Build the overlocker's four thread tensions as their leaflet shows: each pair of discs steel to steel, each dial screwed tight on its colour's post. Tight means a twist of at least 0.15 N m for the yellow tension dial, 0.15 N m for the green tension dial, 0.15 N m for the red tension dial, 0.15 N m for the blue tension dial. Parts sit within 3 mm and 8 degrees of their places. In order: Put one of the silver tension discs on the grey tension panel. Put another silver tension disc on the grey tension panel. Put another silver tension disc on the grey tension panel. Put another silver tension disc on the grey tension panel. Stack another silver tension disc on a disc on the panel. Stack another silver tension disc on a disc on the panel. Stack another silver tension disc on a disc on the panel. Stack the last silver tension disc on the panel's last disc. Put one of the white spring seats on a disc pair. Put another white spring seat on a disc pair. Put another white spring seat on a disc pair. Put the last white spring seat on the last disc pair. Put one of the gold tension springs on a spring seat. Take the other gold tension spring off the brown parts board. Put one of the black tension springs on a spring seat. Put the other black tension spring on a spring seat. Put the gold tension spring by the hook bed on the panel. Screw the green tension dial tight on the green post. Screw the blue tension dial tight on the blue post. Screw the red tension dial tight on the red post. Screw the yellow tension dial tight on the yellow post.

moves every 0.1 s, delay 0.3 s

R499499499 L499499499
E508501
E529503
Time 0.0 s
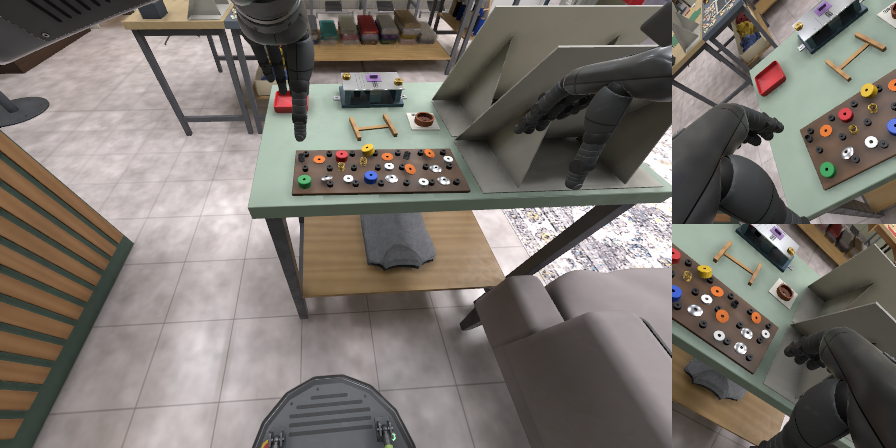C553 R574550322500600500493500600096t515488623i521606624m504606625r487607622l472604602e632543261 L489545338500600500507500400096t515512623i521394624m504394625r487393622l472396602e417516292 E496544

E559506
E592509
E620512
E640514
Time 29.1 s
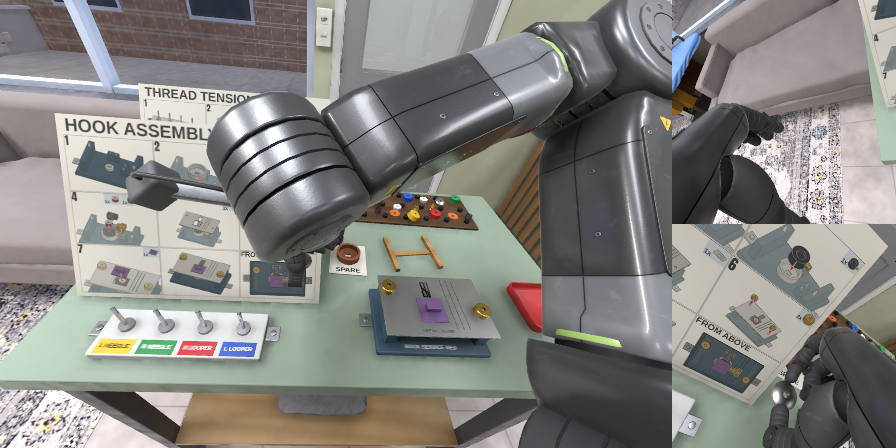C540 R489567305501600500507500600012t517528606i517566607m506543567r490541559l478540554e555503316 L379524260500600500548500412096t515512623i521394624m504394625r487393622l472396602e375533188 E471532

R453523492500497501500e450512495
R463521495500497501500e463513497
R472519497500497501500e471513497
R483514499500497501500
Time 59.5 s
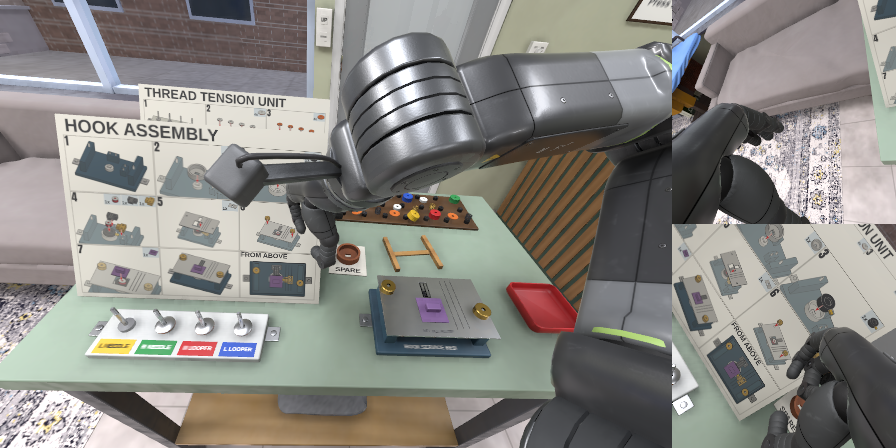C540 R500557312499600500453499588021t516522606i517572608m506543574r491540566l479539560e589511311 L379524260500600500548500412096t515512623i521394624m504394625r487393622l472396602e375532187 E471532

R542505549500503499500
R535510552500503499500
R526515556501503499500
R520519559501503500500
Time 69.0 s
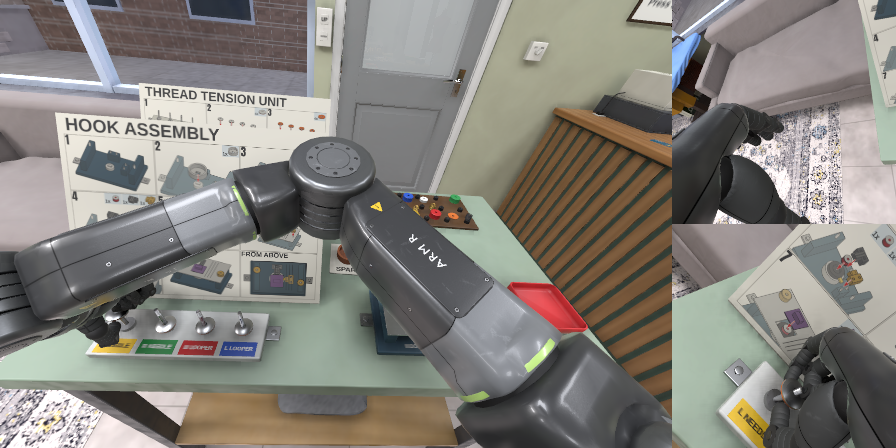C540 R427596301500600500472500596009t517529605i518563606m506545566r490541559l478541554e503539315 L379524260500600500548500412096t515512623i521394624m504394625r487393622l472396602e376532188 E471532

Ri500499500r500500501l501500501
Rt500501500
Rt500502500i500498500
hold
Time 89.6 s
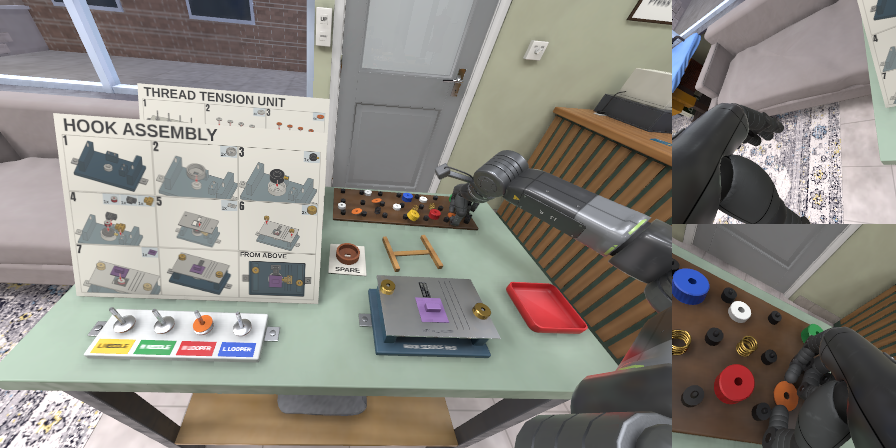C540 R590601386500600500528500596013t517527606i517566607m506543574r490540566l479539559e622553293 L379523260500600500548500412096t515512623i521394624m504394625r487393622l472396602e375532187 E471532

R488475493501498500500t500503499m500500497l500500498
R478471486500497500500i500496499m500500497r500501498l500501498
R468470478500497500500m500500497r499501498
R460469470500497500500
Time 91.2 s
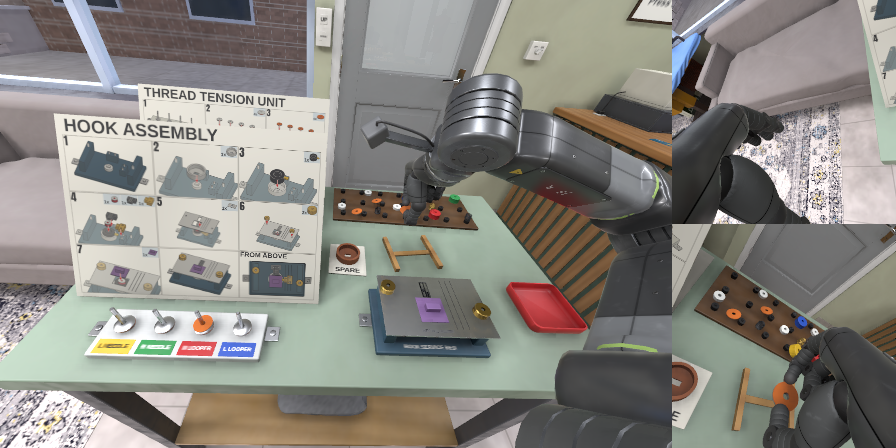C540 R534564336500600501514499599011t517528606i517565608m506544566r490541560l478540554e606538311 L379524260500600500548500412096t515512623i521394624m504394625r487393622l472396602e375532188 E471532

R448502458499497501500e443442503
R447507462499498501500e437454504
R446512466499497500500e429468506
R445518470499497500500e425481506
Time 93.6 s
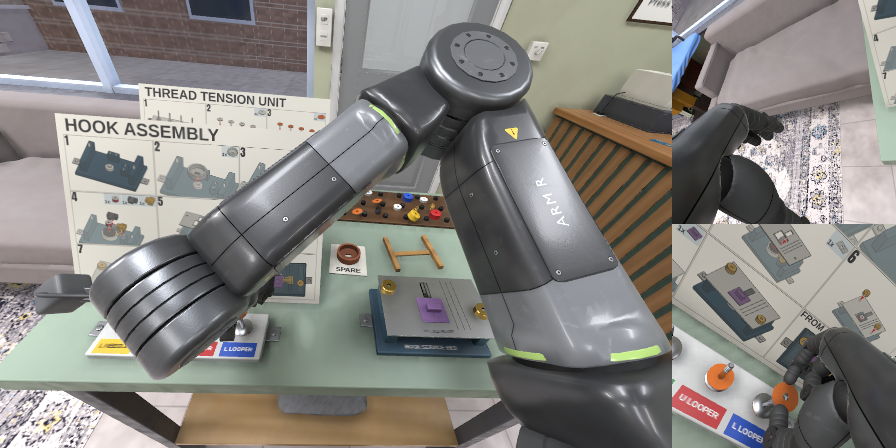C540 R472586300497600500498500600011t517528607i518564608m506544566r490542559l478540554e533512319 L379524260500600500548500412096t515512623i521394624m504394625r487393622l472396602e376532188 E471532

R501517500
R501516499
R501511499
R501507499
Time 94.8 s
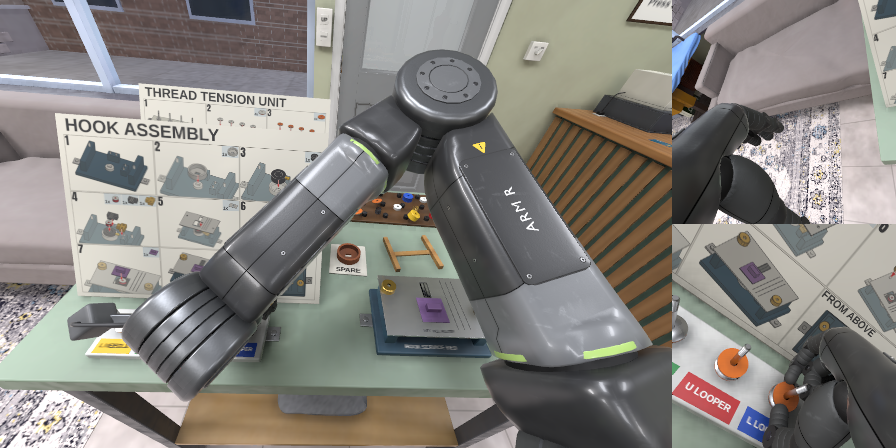C540 R472596300497600500498500600011t518528607i518565608m506544567r490542560l479540554e530517321 L379524260500600500548500412096t515512623i521394624m504394625r487393622l472396602e376532188 E471532

R501497500t500497500i500502500
R501492499i500503500
R501486499t499495500i499506500m500500501r500500501l500500501
R504476500t498490501i499511500m500501504r500500503l500499503
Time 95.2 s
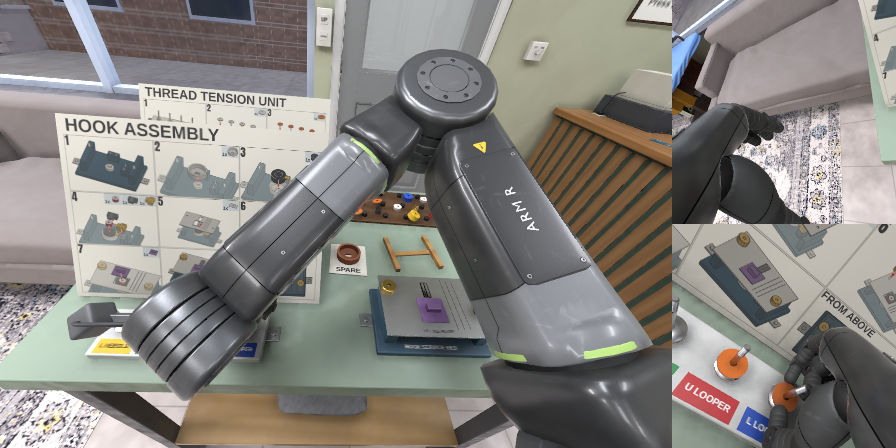C540 R472596300497600500498500600014t518526607i517566608m506544566r490542559l478540553e530517321 L379524260500600500548500412096t515512623i521394624m504394625r487393622l472396602e376532188 E471532

R511468501t497486507i498515507m500500507r500500504l500499504
R524463502499500500500t498485513i498517515l501499504
R537461504498501500500t499487515i499511515r500500502l501500503e551482498
R547461509497501500500t501492510i500504509m500500502r500500502e563487496
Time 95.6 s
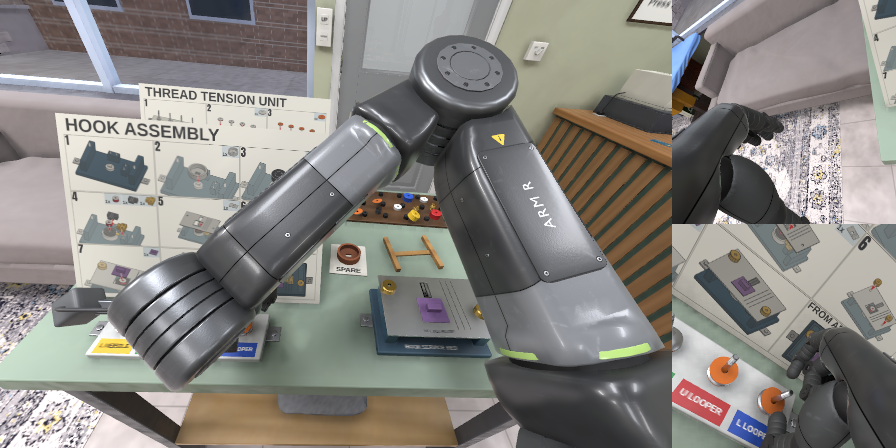C540 R474586301497600500498500600029t516516609i516577610m506544570r490541562l478539556e535512320 L379524260500600500548500412096t515512623i521394624m504394625r487393622l472396602e376532188 E471532

R551464513t501498505i500502504e571496496
R554469518498501499500l500500501e574507494
R555474523497501499500t499500501r500499501e574518491
R553480529497501499500t500499500e571527489
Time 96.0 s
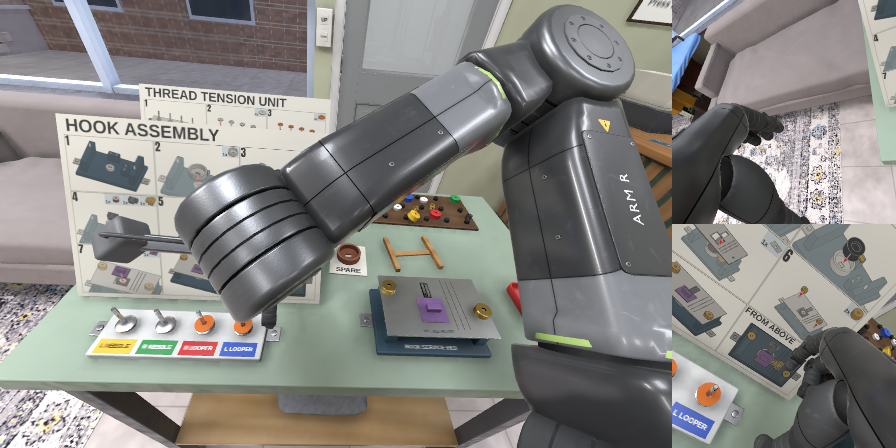C540 R491571304496600497499503600048t516503624i515589625m506543574r490541564l479539559e561507319 L379524260500600500548500412096t515512623i521394624m504394625r487393622l472396602e375532188 E471532

R552485535498501499500t499499500r500499501e566533486
R549493541498501499500e557538485
R545499545498501499500e547539485
R540507550498501499500e534537487
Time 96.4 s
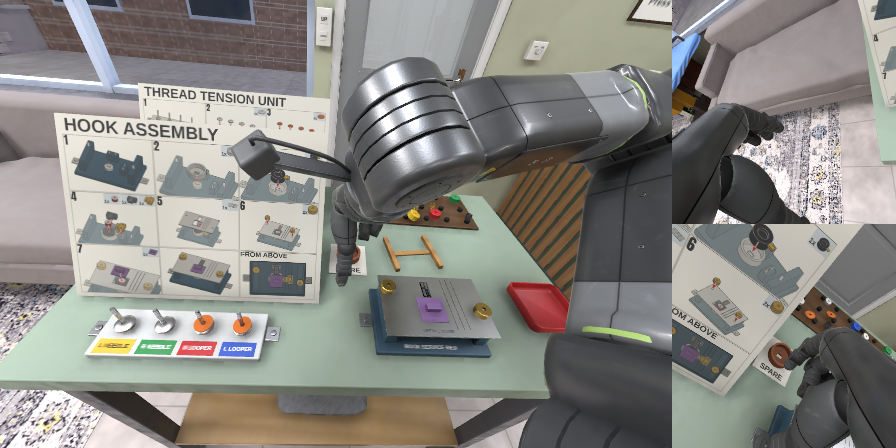C540 R514561316497600493501507600048t515504625i515591626m506544574r490541565l478539559e592518314 L379523260500600500548500412096t515512623i521394624m504394625r487393622l472396602e375532188 E471532

R533512554498501499500e526530489
R526517556498501499500
R521521557499502499500
R515524557499502499500
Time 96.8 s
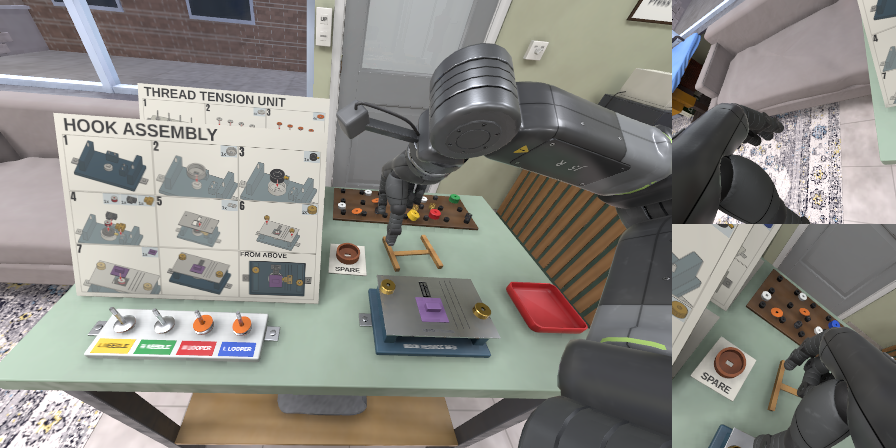C540 R529563334497599489502511599048t515503625i515591626m506544574r490540566l478539559e605530309 L379523260500600500548500412096t515512623i521394624m504394625r487393622l472396602e375532188 E471532

R510527558499501500500
R504528555499501500500
R501528551499501499500
R498524541499501499500e481497515
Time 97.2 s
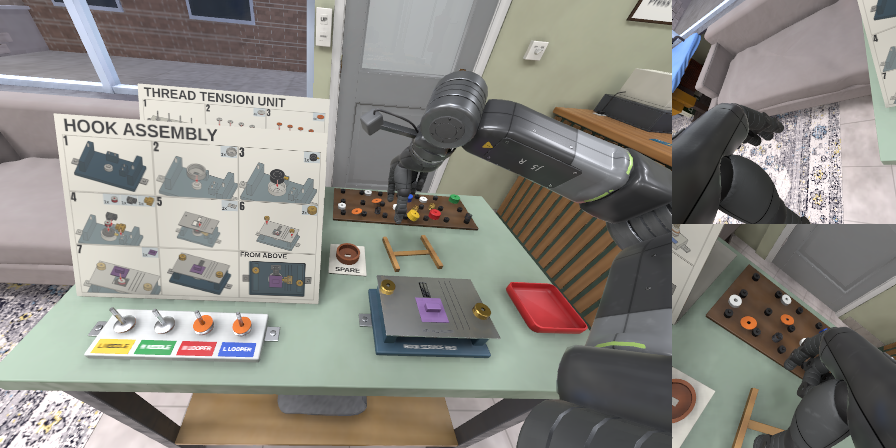C540 R538574361498599485504515599048t515504625i515591626m506544574r490540566l478539559e608539309 L379524260500600500548500412096t515512623i521394624m504394625r487393622l472396602e375532187 E471532

R496521532499501500500e483497513
R496517519
R497514509500501500500
R498507503
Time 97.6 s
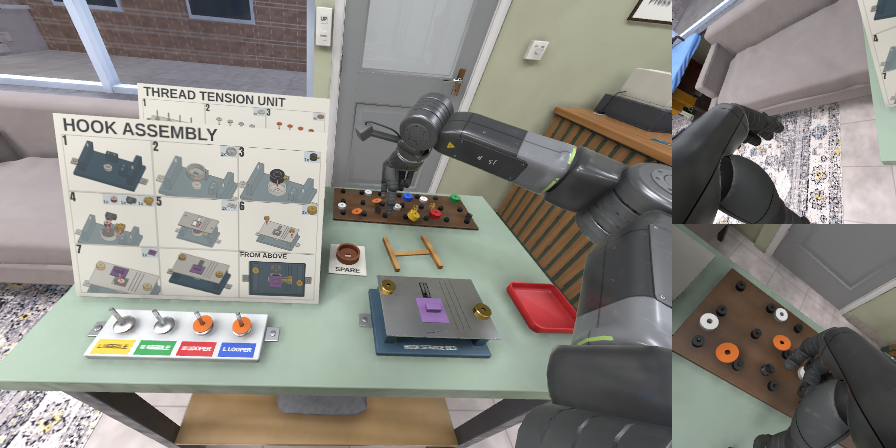C540 R539583377499598482505518598048t515504625i515591626m506544574r490540566l478539559e603538313 L379524260500600500548500412096t515512623i521394624m504394625r487393622l472396602e375532187 E471532

hold
hold
R499499499500500500500
R499500499
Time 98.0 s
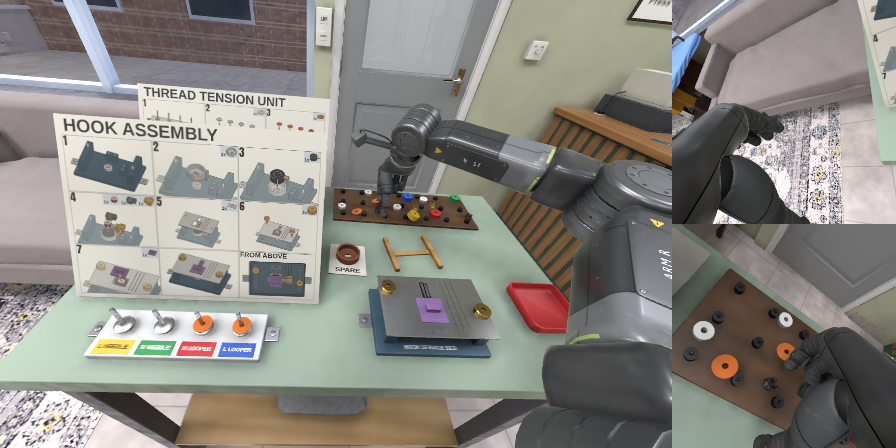C540 R538588382498598481506519598048t515504625i515591626m506544574r490540566l478539559e599539316 L379524260500600500548500412096t515512623i521394624m504394625r487393622l472396602e375532187 E471532

R499505499
R499510499
R499512498
R500509498
R501505499
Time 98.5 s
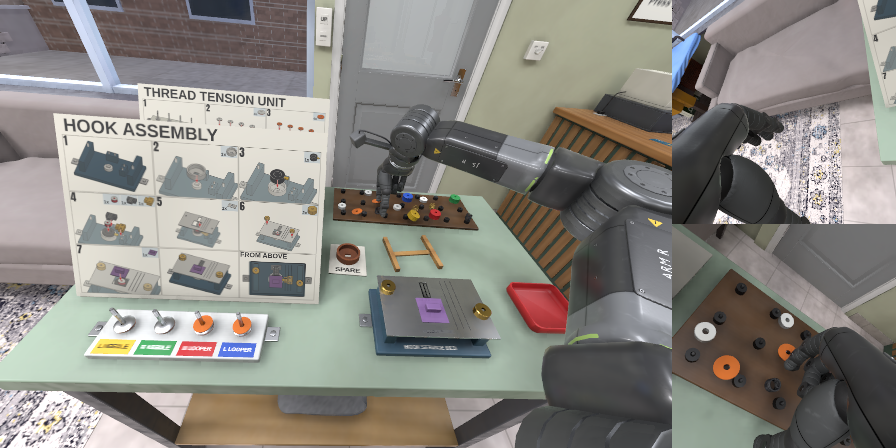C540 R537590382498598481506519598048t515504625i515591626m506544574r490540566l478539559e599540317 L379524260500600500548500412096t515512623i521394624m504394625r487393622l472396602e375532187 E471532

R501502500
R501500504
R500500508
R500500510
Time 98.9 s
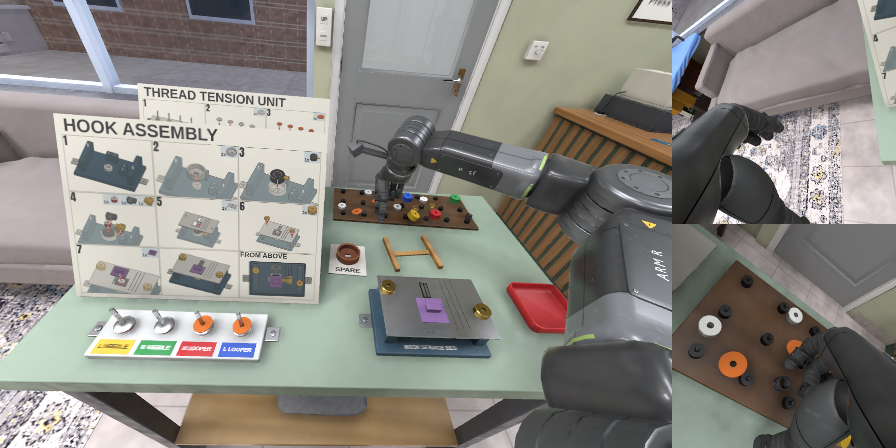C540 R537594381498598481506519598048t515504625i515590626m506544574r490540566l478539559e599540317 L379524260500600500548500412096t515512623i521394624m504394625r487393622l472396602e375532187 E471532

R501500510i500502499
R501500510i500504499
R501500509
R500499505i500505500
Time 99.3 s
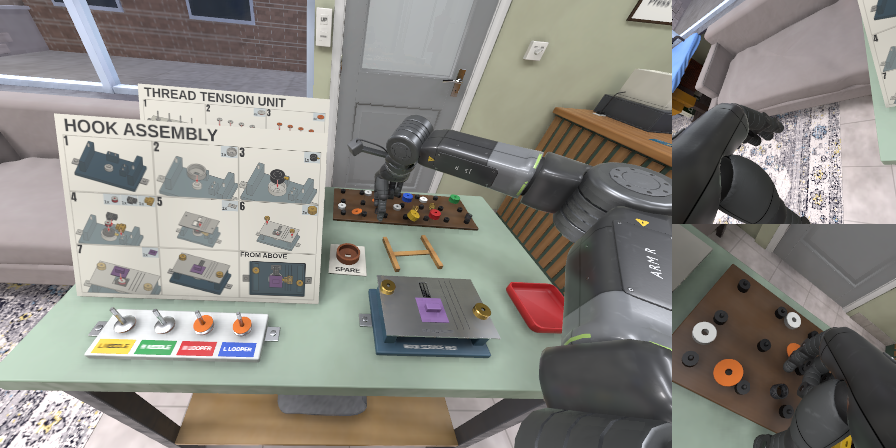C540 R537594385498598481506519598047t515504625i515588626m506544574r490540566l478539559e597540318 L379524260500600500548500412096t515512623i521394624m504394625r487393622l472396602e375532188 E471532

R500497501
R500490499
R501484498
R500487498i500499500
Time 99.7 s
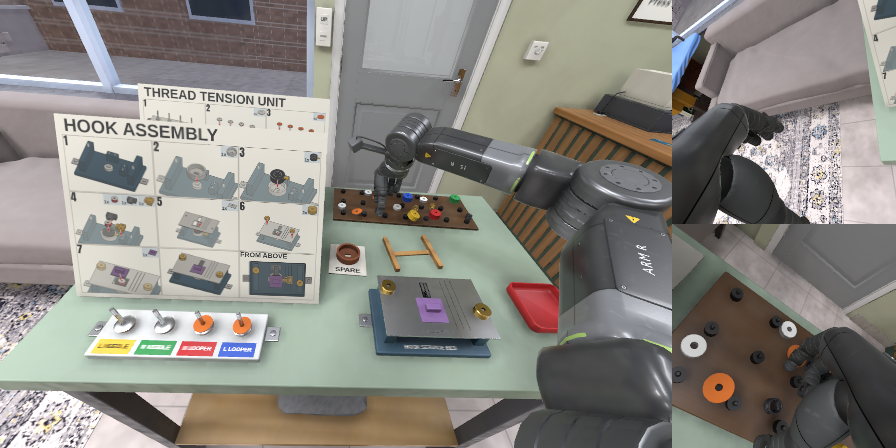C540 R537594388498598481506519598048t515504625i515589625m506544574r490540566l478539559e596540319 L379524260500600500548500412096t515512623i521394624m504394625r487393622l472396602e375532187 E471532

R500494498i500498500
hold
hold
hold
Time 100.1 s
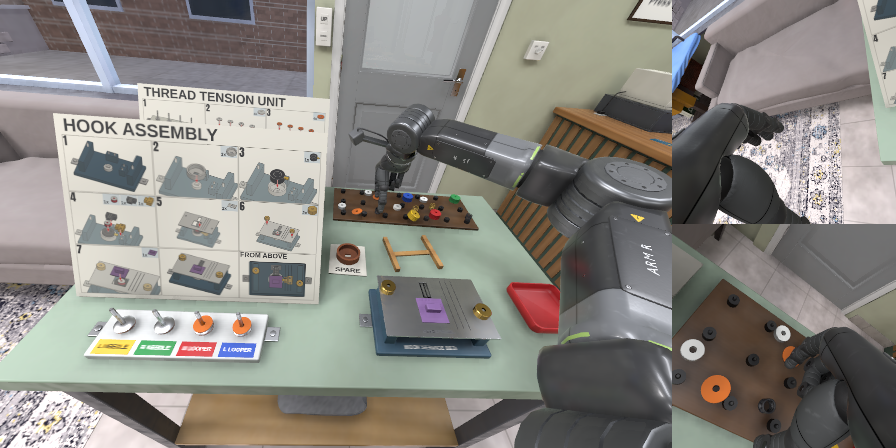C540 R537590388498598481506519598049t515503625i515592625m506544574r490540566l478539559e596539319 L379524260500600500548500412096t515512623i521394624m504394625r487393622l472396602e375532187 E471532

hold
R501499499
R502499499
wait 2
R500499499
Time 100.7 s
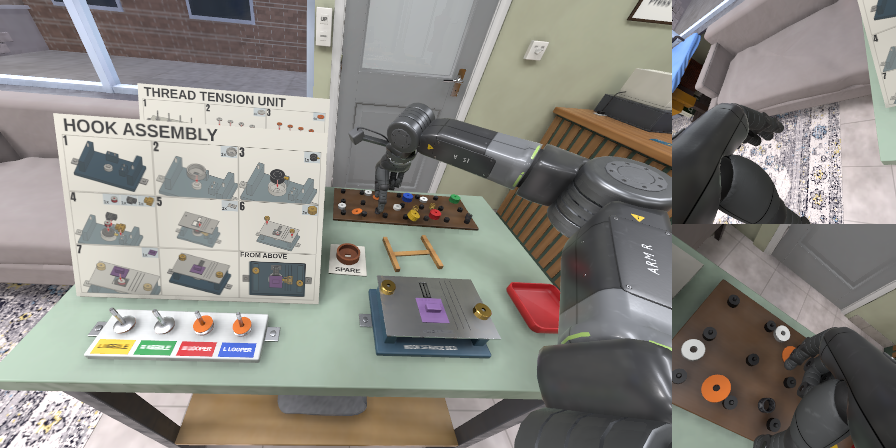C540 R538590388498598481506519598049t515503625i515591625m506544574r490540566l478539559e596539319 L379524260500600500548500412096t515512623i521394624m504394625r487393622l472396602e375532187 E471532

hold
R500499502502500499500t500501498i500494492
R501499509504500499500t501506492i501489484
R502499517506500499500t501511483i501489483
R502499525507500500500t501510484i501491489
R502502528507500500500t501510489i501497496e490499506
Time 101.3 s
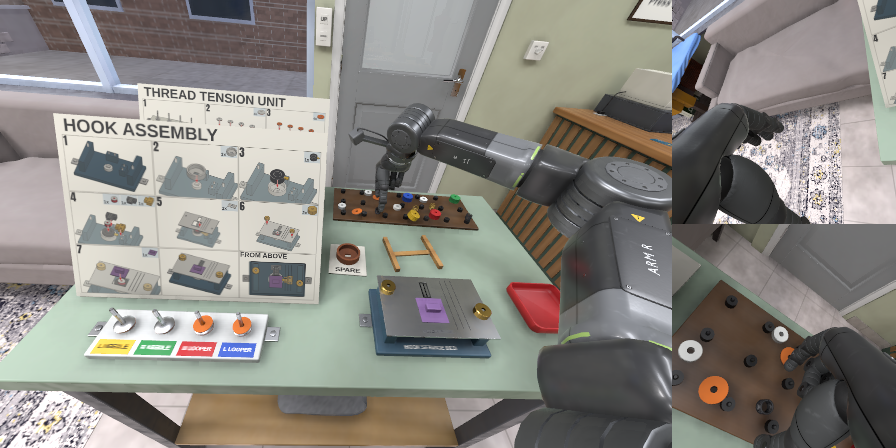C540 R538590389499599484506516598042t515506623i515583618m506544574r490540566l478539559e595539319 L379524260500600500548500412096t515512623i521394624m504394625r487393622l472396602e375532187 E471532

R502505526507501499500t500504496i501496500
R502507518507501499500t500504499i500496500
R501508508507500500500t500501500i500499500
R501507500505500500500t500503499i500498499m500500498r500500499l500500499
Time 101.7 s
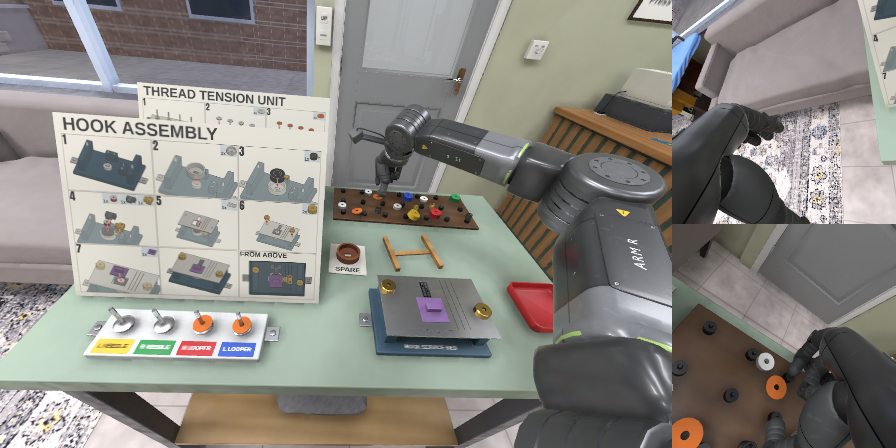C540 R539590399500600492506508599027t516518607i516575607m506544574r490540566l478539559e593539320 L379523260500600500548500412096t515512623i521394624m504394625r487393622l472396602e375532187 E471532

Rt500501500i500499500m501500500r500500501l501500500
Rt500499500i500499500m500500501
Rt500501500i500497500m500500499r500500499l500500499
Ri500499500m499500500r500500501l500500501
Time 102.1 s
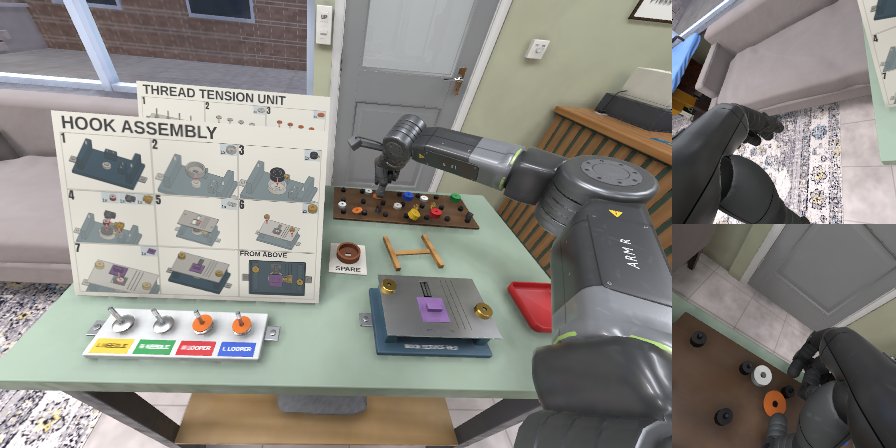C540 R539594403501600500507500600022t516521606i517573607m506544573r490540565l478539559e592540321 L379523260500600500548500412096t515512623i521394624m504394625r487393622l472396602e375532187 E471532

R502497497499499500500t499495500i499507500r500500501
R504493491496498500500t499489508i498513508m500500501r500500501l500500501
R507488485494497500500t499486514i498517517
R509484479493497501500t499487516i499513516
